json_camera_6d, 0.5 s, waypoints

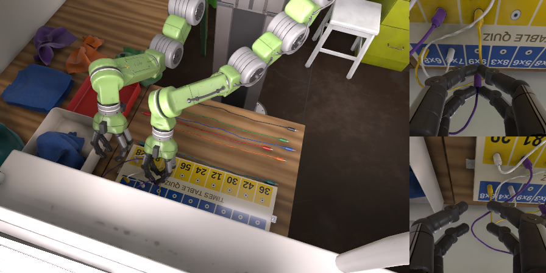R -285 51 852, -11 83 55, 98 19 -8, 25, tips 18 -21 147, 18 21 146, -18 21 147, -18 -21 146. L -146 123 855, -17 84 51, 95 27 -13, 0, tips 18 5 146, 18 -7 147, -18 -9 147, -18 9 147. Base. Camera 942, 2 -48 -88
{"right": {"position": [-0.285, 0.051, 0.852], "rotation": [0.168, -0.529, 0.832, 0.979, 0.185, -0.080], "gripper": 0.025, "thumb": [0.018, -0.021, 0.147], "index": [0.018, 0.021, 0.146], "middle": [-0.018, 0.021, 0.147], "ring": [-0.018, -0.021, 0.146]}, "left": {"position": [-0.146, 0.123, 0.855], "rotation": [0.245, -0.469, 0.848, 0.954, 0.272, -0.125], "gripper": 0.000, "thumb": [0.018, 0.005, 0.146], "index": [0.018, -0.007, 0.147], "middle": [-0.018, -0.009, 0.147], "ring": [-0.018, 0.009, 0.147]}, "base": [0.000, 0.000, 0.000]}

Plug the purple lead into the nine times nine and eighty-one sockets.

{"right": {"position": [-0.285, 0.051, 0.852], "rotation": [0.168, -0.530, 0.831, 0.979, 0.185, -0.081], "gripper": 0.025, "thumb": [0.018, -0.021, 0.147], "index": [0.018, 0.021, 0.146], "middle": [-0.018, 0.022, 0.147], "ring": [-0.018, -0.022, 0.146]}, "left": {"position": [-0.156, 0.125, 0.864], "rotation": [0.242, -0.448, 0.861, 0.953, 0.277, -0.124], "gripper": 0.000, "thumb": [0.018, 0.002, 0.145], "index": [0.018, -0.002, 0.145], "middle": [-0.018, -0.003, 0.145], "ring": [-0.018, 0.003, 0.145]}, "base": [0.000, 0.000, 0.000]}
